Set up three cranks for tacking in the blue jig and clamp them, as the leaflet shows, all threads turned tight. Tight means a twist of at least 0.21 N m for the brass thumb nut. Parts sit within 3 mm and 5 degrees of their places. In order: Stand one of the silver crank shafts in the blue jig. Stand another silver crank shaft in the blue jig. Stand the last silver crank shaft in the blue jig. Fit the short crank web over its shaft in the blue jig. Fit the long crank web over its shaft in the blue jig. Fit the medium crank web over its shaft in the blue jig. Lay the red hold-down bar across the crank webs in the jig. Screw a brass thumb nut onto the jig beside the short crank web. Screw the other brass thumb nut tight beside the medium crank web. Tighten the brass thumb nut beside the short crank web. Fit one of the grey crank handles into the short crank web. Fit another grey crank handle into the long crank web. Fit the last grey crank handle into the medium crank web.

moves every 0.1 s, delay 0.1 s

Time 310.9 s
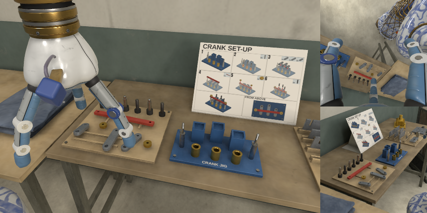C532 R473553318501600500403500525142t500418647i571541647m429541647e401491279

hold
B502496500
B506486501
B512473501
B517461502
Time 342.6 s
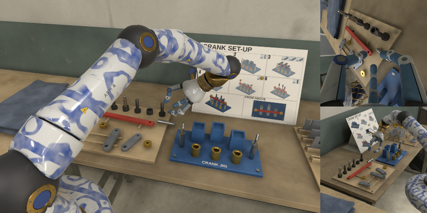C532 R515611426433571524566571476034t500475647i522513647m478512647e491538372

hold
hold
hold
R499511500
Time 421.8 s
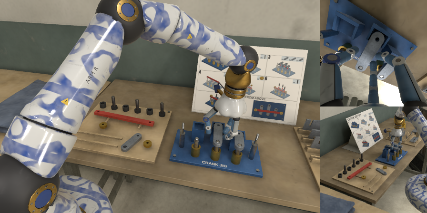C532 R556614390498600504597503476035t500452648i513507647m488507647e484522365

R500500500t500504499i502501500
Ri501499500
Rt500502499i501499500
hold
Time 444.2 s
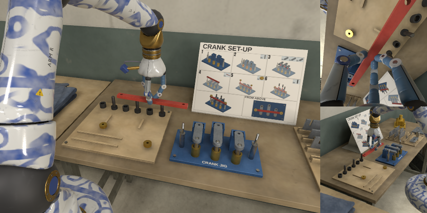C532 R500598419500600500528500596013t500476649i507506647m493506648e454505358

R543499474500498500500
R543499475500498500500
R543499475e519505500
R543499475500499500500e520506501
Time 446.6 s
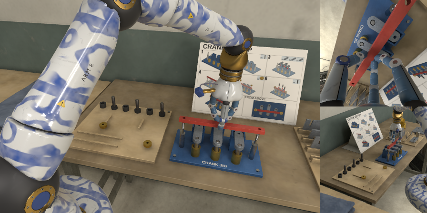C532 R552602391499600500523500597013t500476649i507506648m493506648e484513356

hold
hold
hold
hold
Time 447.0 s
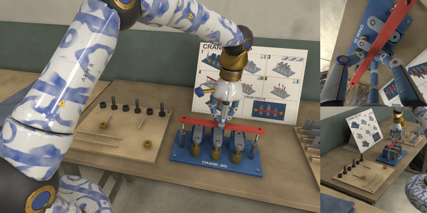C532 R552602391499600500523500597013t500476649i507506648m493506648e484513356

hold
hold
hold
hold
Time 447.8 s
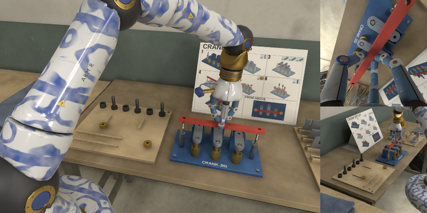C532 R552602391499600500523500597013t500476649i507506648m493506648e484513356

R499500498
R499500499
R500501499
R500502499
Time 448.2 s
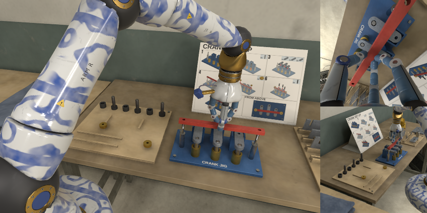C532 R552603390500600499523501597013t500476649i507506648m493506648e483513356

R500503499
R500503500
R500504500
R499504500
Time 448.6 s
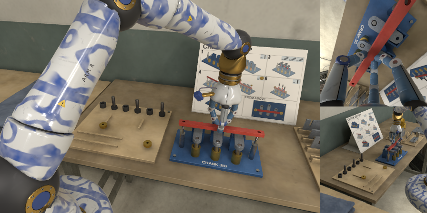C532 R552605390500600499523501597013t500476649i507506648m493506648e483513357

R499503500
R499503500
R500504499
R500504499
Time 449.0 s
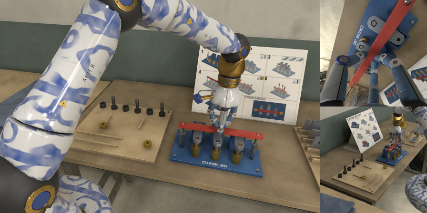C532 R552607390500600499523501597013t500476649i507506648m493506648e484514357

R500503500
R499503501
R499503500
R500503500
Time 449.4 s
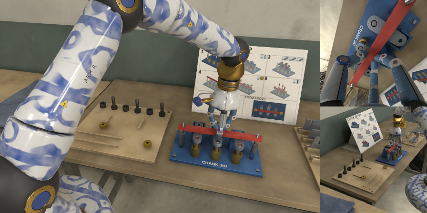C532 R552610390500600499523501597013t500476649i507506648m493506648e484515358

R500503500
R500503500
R499502500
R500498500
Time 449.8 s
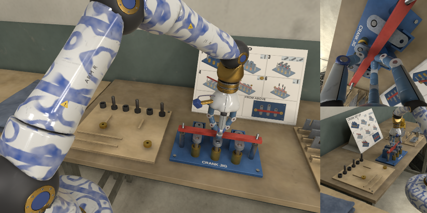C532 R552611390500600499523500597013t500476649i507506647m493506648e485515358

Rt500513495
hold
hold
Rt500514495
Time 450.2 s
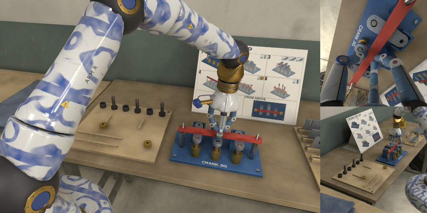C532 R552611390500600499523501597013t500475649i507506647m492506648e485515358

Rm502492497
Rm502493497
hold
hold
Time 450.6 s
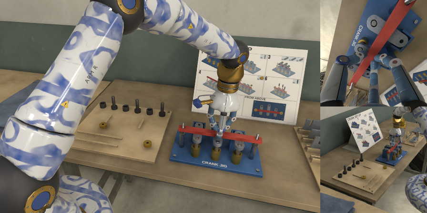C532 R552611390500600499523501597013t500475649i507506647m492506648e485515358

hold
hold
hold
hold
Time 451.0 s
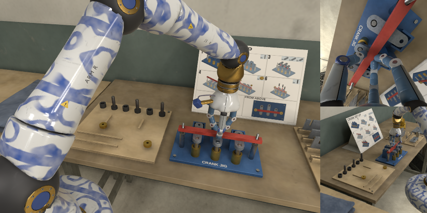C532 R552611390500600499523501597013t500475649i507506647m492506648e485515358

hold
Rt500512496i496494497m502495498
R499500499t500505499i499496499m501498499
Rt500499500i501500500m499500500
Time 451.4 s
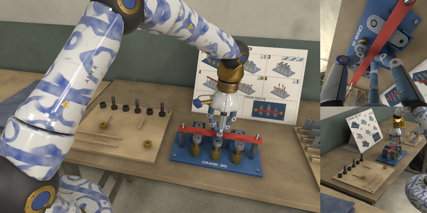C532 R552611390500600499523501597013t500475649i507506647m492506648e485515358

Ri501500500m499500500
R500500500t500498500i502500500m498500500
Rt500498500i503500500m497501500
Rt500496499i505502499m495502499
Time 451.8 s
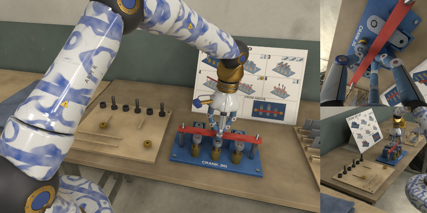C532 R552611390500600499523501597017t500473649i508507648m491507648e485515358

Rt500493498i516507499m486506499
Rt500490498i520509499m484508499
Rt500488499i519509500m482509500
Rt500493499i511506500
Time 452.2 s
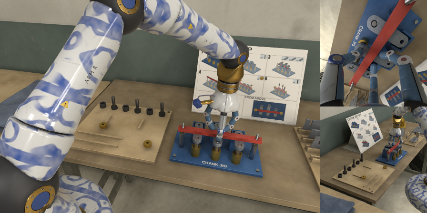C532 R552611390500600499523501597044t500464647i524514646m478514647e485515358

Rt500499499
Rt500503500m498501500
Rt500504500
Rt500503500
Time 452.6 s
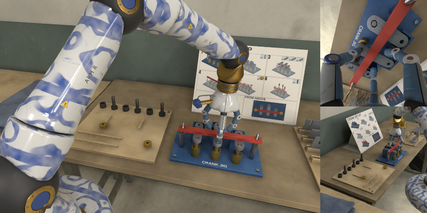C532 R552611390500600499523501597058t500461647i531518647m469518647e485515358

Rt500502500
hold
R500497500t500504500i497498500m503498500
R500489500t500504499i495497499m506496498
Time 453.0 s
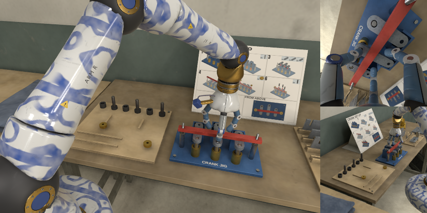C532 R552611390500600499523501597056t500464647i531518647m469518647e485515358

R497481500500499500500t500501500i499499500m502499500
R490476501500497500500t500501500i499499500
R479478502500490500500
R463484504500475500500
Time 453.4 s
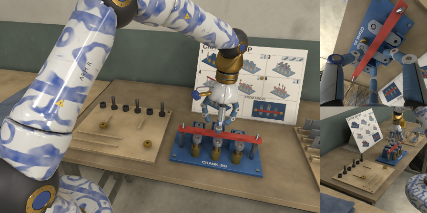C532 R549603390500600499519500598050t500467647i529516646m472516647e482512356

R454491505500463500500
R454495505500458500500
R458498505500457501500
R461499505499457501500
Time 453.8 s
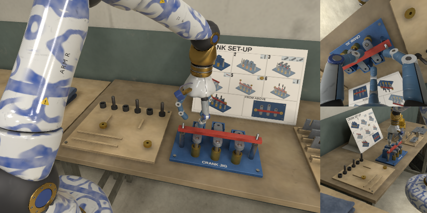C532 R530599392501600500466500594049t500467647i528516646m472517647e472502348

R462499504499457501500
R463500504500457501500
R463502504500457501500
R462506504500457501500
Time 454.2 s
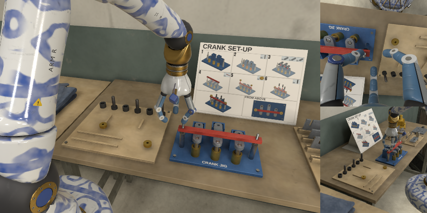C532 R514599393501600500416500555049t500467647i528516646m472517647e466497341

R462514504500457501500
R464525504500457501500
R469535504500463501500
R479540502500476501500e503508518
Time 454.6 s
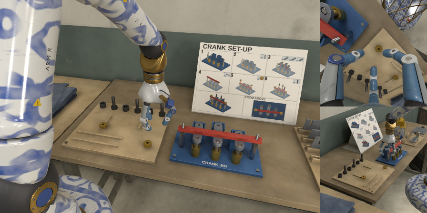C532 R498607394500600500400500494049t500467647i528516646m472517647e463495339

R489537501500489501500
R495527500
R499517500501500500500
R500507500501500500500
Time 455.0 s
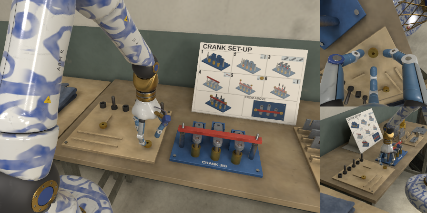C532 R493621395499600499402499478049t500467647i528516646m472517647e465499346

hold
hold
hold
R500500500
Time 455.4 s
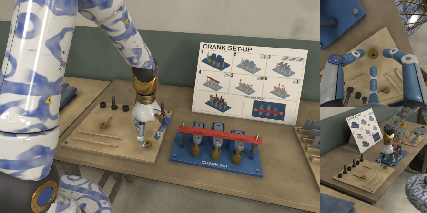C532 R493622395499600500402499478049t500467647i528516646m472517647e466500347

hold
hold
hold
hold
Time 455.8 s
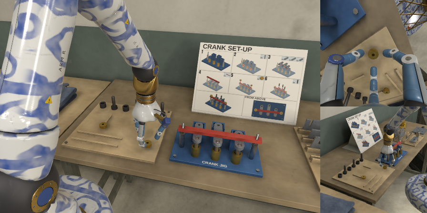C532 R493623395499600500402499478049t500467647i528516646m472517647e466500347

hold
hold
R500501500m501499500
R500505500t500506500i495497500m506496500
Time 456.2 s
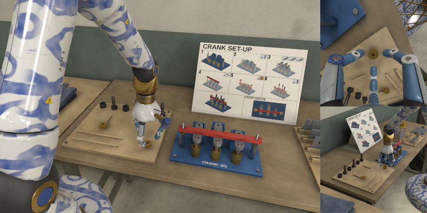C532 R493623395499600500402499478049t500467647i528516646m472517647e466500347

R500510501500501499500t500512500i490494500m511494500
R500513501t500512500i490494500m511494500
R500513500t500502499i498499499m504498498
R500508500t500506498i491495497m510494496
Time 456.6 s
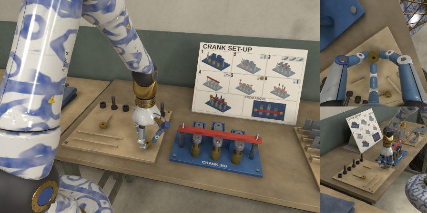C532 R493627395500600500402500479028t500479647i520511647m481511647e466501350

Rt500503499i497498499m504498499
R500500500t500508498i491495497m509495497
Rt500511496i487493494m513492494
Ri486493494m513492493
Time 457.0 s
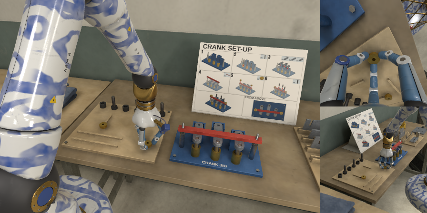C532 R493628395500600500402500479025t500479646i519510646m484510646e467502351

hold
hold
hold
hold
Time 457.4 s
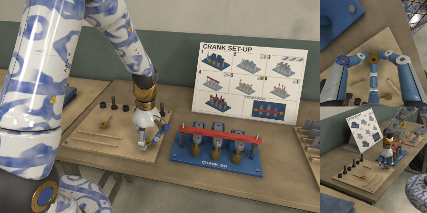C532 R493628395500600500402500479024t500480646i518510646m484510646e467502351

R501489500
R502476500
R505461499
R510451498t500511495i486493493m513491493
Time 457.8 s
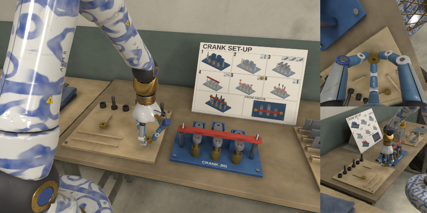C532 R494622395500600500402500479024t500480646i518510646m484510646e466500348

R520449496500499500500t500512495i484492492m515490492
R532453494500498500500t500514494i482491491m517489491
R545466492499497500500t500515493i481490490m518489490
R554480490499496501500
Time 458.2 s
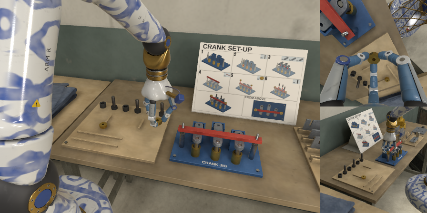C532 R504601394500600501403501477024t500480646i518510646m484510646e464495337

R559492489500496501500
R560498489500495500500
R560501489500495499500
R560501489500495499500e531519511
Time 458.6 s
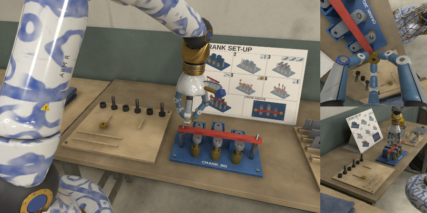C532 R530597390499600500405499470023t500480646i518510646m484510646e474499339

R560501488500495500500e533521510
R560501489500495500500e537524506
R560501489500495499500e543527497
R559502489501496499500e545531491
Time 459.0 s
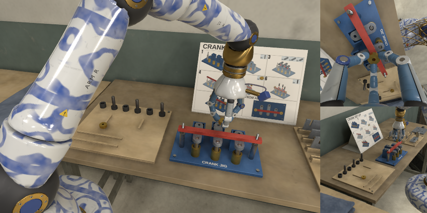C532 R556598386499600499407498463023t500480646i518510646m484510646e489508344

R554503490501497499500e542533490
R545506492500497499500e537533490
R529508495e526525493
R516510497
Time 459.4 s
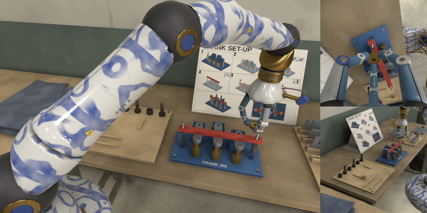C532 R577600382499600499409499458023t500480646i518510646m484510646e507522341

R506506500
hold
hold
R499500500
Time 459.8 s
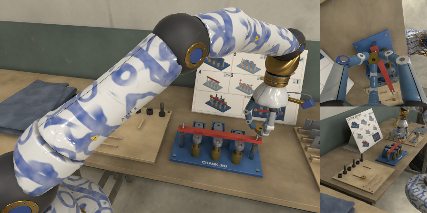C532 R580602382499600500409499458023t500480646i518510646m484510646e511527340

hold
hold
R500499500
hold
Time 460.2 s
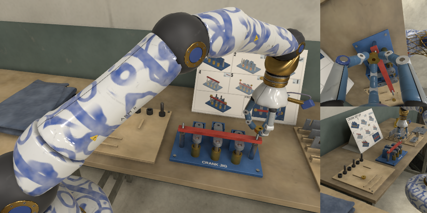C532 R580602382500600500409499458023t500480646i518510646m484510646e511526340

hold
hold
hold
hold
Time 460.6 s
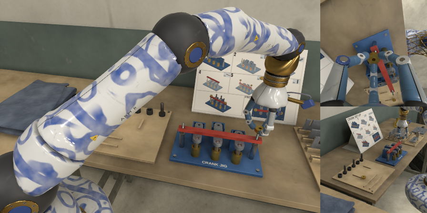C532 R580602382500600500409499458023t500480646i518510646m484510646e511526340

hold
R499500499
R498500498
R498500497
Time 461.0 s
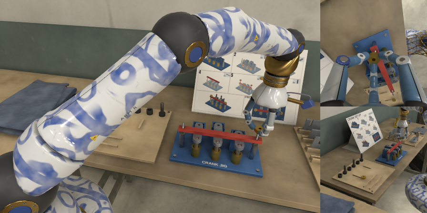C532 R579602382500600500409499458023t500480646i518510646m484510646e511526340

R498501498
R499503499
R500505500
R500505500
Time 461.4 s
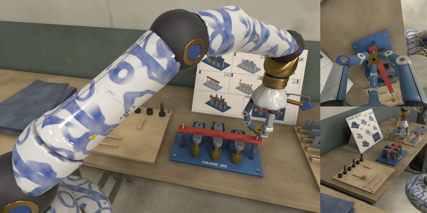C532 R579603381500600500409500458023t500480646i518510646m484510646e510525340

R500505500
R499505500
R500505500
R500504500i481491490m518489489
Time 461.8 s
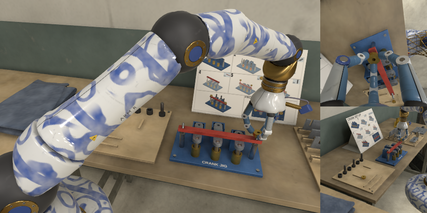C532 R579606381500600500409499458023t500480646i518510646m484510646e511526340

R500504500
hold
R500499500
hold
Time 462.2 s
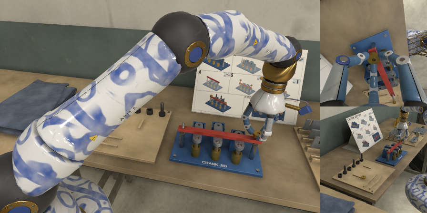C532 R579606381500600500409500458023t500480646i518510646m484510646e511526340

hold
hold
hold
hold
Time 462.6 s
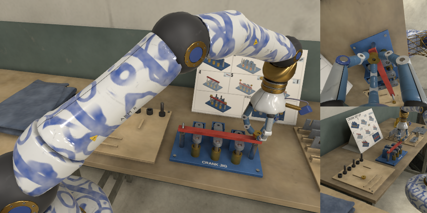C532 R579606381500600500409499458023t500480646i518510646m484510646e511526340

hold
R499500500500523500500
R499500500500547500500
R499500500500556500500
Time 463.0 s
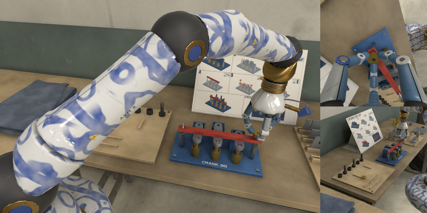C532 R579606381500600500402500480023t500480646i518510646m484510646e511526340

R499500500499556500500
R499500500499557500500
R499500500499557500500
R499500500500557500500
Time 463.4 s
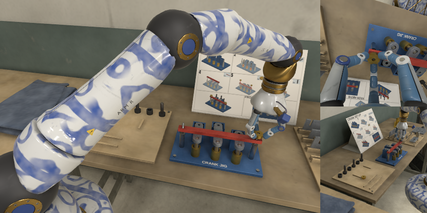C532 R579606381500600500420500560023t500480646i518510646m484510646e509526344

R499500500500556500500
R499500500499556500500
R498500500499557501500
R498500500500557500500
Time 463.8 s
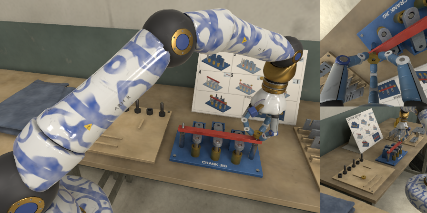C532 R579606381500600500490500600023t500480646i517510646m484510646e507526347

R499500500499556500500
R499500500499556500500
R499500501499557500500
R499500501500557500500
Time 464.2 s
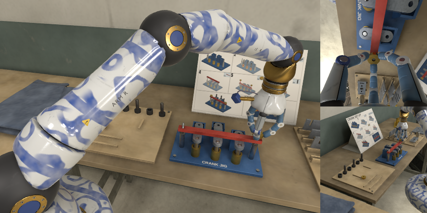C532 R579606381500600500567500574023t500480646i517510646m483510646e505527351

R499500501500556500500
R499500501500556500500e495505511
R499500501499557500500
R499500501499557500500
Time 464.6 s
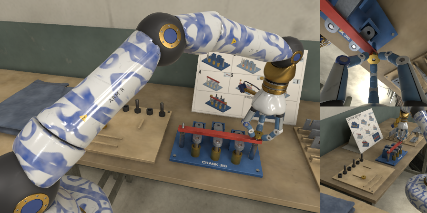C532 R579606381499600500600501499023t500480646i517510646m483510646e503529354

R499500501499556500500
R499500501500556500500
R500500501500556500500
R500500500499557500500
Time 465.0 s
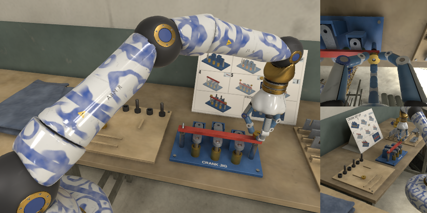C532 R579606381499600500566501425023t500481646i517511646m484510646e502531358

R500500500499557500500
R500500500499556500500
R500500500499556500500
R500500500499557500500
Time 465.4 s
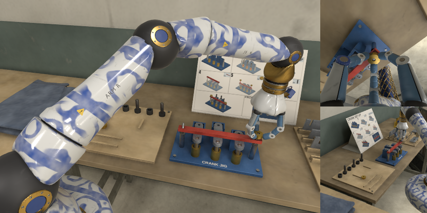C532 R579606381499600500489500401023t500480646i517510646m484510646e501533361

R500500500499557500500e496508509
R500500500499556500500
R500500500499552500500
R500500500500533500500
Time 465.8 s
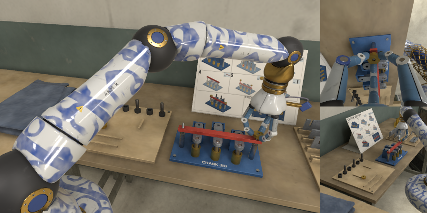C532 R579607381499600500419499441023t500480646i517510646m484510646e500536364

R500500500500512500500
R500500500500502500500t500511495i484493492m516490491
Rt500509496i487495494m513491493
hold
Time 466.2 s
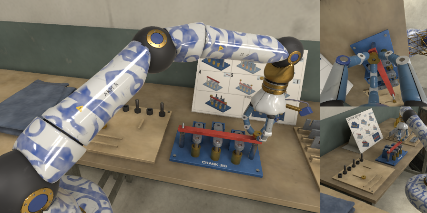C532 R579607381499600500409499459024t500480646i518511646m484510646e500537365

Rt500507497i490496496m510493495
Rt500502499i496498499m504498499
Rt500499500i501500500m500501500
Rt500499500m499501500
